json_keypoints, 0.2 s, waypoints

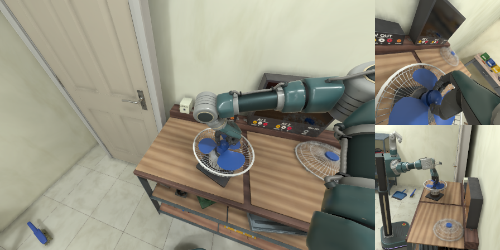R 451 -214 192, 0 1 -100, 5 -100 -1, 30, tips 13 23 125, 24 67 125, 7 69 126, -10 43 56, -22 42 51. Base. Camera 136 -15 594, 74 -10 -67, -14 -99 0
{"arm": {"points": [451.0, -214.2, 312.0, 450.0, -188.7, 192.2, 452.7, -238.4, 191.9], "thumb": [13.3, 23.3, 124.7], "index": [23.7, 67.3, 125.5], "middle": [6.6, 68.8, 125.7], "ring": [-10.3, 43.1, 56.0], "little": [-22.0, 41.5, 51.0]}, "base": [0.0, 0.0, 0.000]}

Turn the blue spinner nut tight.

{"arm": {"points": [450.9, -214.1, 312.1, 449.4, -187.2, 192.2, 452.7, -239.6, 191.9], "thumb": [13.3, 21.3, 124.8], "index": [23.7, 69.3, 125.5], "middle": [6.6, 70.8, 125.7], "ring": [-9.8, 41.9, 56.3], "little": [-21.2, 40.7, 51.6]}, "base": [0.0, 0.1, 0.001]}
